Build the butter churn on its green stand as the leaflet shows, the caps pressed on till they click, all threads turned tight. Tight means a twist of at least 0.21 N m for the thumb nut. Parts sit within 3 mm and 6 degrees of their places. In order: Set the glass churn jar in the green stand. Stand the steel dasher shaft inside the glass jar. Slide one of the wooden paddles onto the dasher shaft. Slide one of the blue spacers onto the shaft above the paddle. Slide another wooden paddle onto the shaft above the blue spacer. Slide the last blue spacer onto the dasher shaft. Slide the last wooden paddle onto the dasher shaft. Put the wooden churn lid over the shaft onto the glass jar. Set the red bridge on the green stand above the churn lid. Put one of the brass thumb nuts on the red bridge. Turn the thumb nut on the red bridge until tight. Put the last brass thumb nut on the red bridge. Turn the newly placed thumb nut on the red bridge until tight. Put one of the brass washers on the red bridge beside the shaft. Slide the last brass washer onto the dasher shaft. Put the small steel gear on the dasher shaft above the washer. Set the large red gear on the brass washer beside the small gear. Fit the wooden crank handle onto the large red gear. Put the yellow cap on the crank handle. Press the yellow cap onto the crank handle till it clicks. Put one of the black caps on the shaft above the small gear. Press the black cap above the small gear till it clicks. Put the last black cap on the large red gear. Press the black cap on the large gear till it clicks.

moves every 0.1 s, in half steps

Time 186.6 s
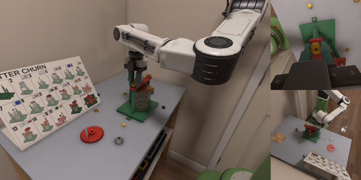C527 R504569401500600500414500551027e548517331

R502500500500608500500
R502500500500606500500
R502500500500606500500e493470495
R502500500500606500500
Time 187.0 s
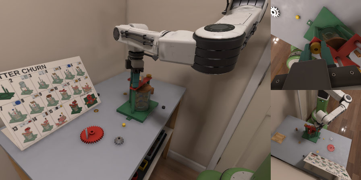C527 R504569401500600500475500597027e546510330

R502500500500606500500
R502500500500606500500e494472497
R502500498500608500500
R502500498500608498500
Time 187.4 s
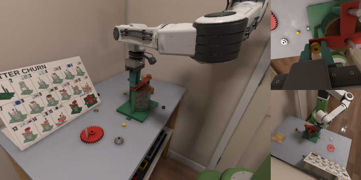C527 R504569401500600500559500581027e545504329

R502498498500606498500
R502498498500606500500e494474499
R502500498500606500500
R502500498500606498500
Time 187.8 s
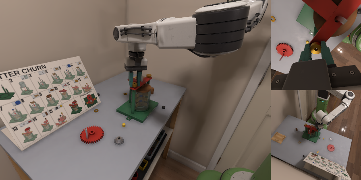C527 R504570401500600500599500516027e544500329

R500500498500606500500
R500500498500606500500e502508500
R500500498500606500500
R500500498500606500500
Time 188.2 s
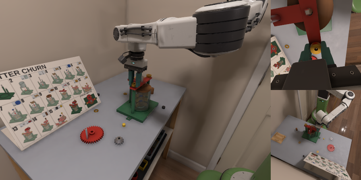C527 R504570401500600501581501442027e544500329

R500500498500606500500
R500500498500606500500e502506500
R500500498500606500500e504512499
R500500498500606500500
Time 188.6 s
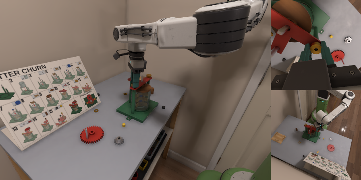C527 R504570401500600501516501401027e544500329

R500500498500606500500
R500500500500606500500e498496502
R500500500500600500510
R500498500500564500500
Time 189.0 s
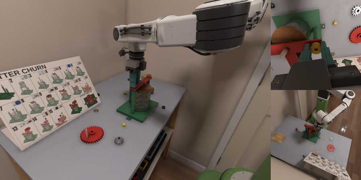C527 R504570401500600501452500412027e544498329

hold
R500498500500504500500
hold
hold
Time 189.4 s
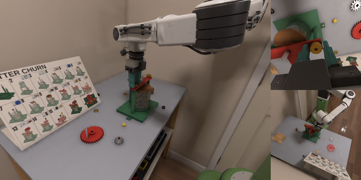C527 R504569401500600500443500418037e543498329

R500500500500492500500
R500500500500456500500
R500500500500416500500
R502500500500398500500
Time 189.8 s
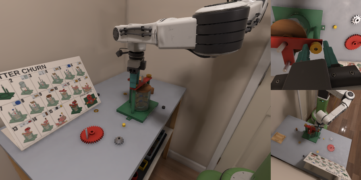C527 R504570401500600501480501402037e544500329

R502500500498394500500
R500500500498394500500e504520501
R500500500500394500500
R500500500500394500500
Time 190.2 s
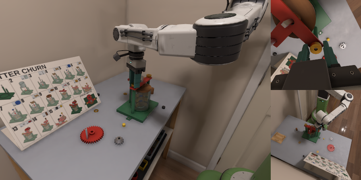C527 R504570401500600500555500417037e545505329

R500500500500394500500e506520501
R500498500500394500500
R502498500498394500500
R500500500498394500500
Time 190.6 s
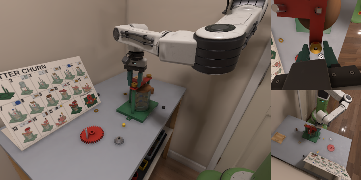C527 R504569401500600500598500480037e547510330

R500500500500394500500
R500500500500392502500e507526503
R502500500498392500500
R500500500500394500500
